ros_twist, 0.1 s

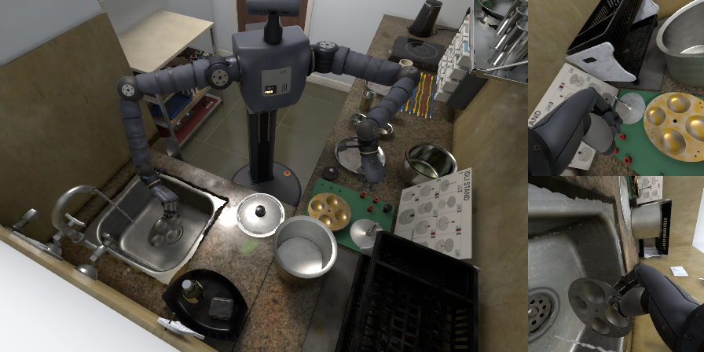R 402 -546 11, 60 -23 -77, 47 87 10, 0, tips 17 43 123, 20 54 126, 2 51 124, -12 47 120, -28 51 109. L 585 206 205, 0 0 -100, -100 -9 0, 0, tips 21 -44 80, 18 -48 125, 6 -44 75, -10 -40 66, -22 -39 60. Base. Camera 1012 -303 1028, -56 16 -81, 26 96 1

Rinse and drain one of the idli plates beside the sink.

right_twist: {linear: {x: -0.018, y: 0.020, z: 0.015}, angular: {x: -0.20, y: 0.07, z: 0.19}}
right_gripper: {position: 0.000}
right_thumb: {thumb_x: 0.000, thumb_y: 0.000, thumb_z: 0.000}
right_index: {index_x: 0.000, index_y: 0.000, index_z: 0.000}
right_middle: {middle_x: 0.000, middle_y: 0.000, middle_z: 0.000}
right_ring: {ring_x: 0.000, ring_y: 0.000, ring_z: 0.000}
right_little: {little_x: 0.000, little_y: 0.000, little_z: 0.000}
left_twist: {linear: {x: 0.000, y: 0.000, z: 0.000}, angular: {x: 0.00, y: 0.00, z: 0.00}}
left_gripper: {position: 0.000}
left_thumb: {thumb_x: 0.000, thumb_y: 0.000, thumb_z: 0.000}
left_index: {index_x: 0.000, index_y: 0.000, index_z: 0.000}
left_middle: {middle_x: 0.000, middle_y: 0.000, middle_z: 0.000}
left_ring: {ring_x: 0.000, ring_y: 0.000, ring_z: 0.000}
left_little: {little_x: 0.000, little_y: 0.000, little_z: 0.000}
cmd_vel: {linear: {x: 0.000, y: 0.000}, angular: {z: 0.00}}
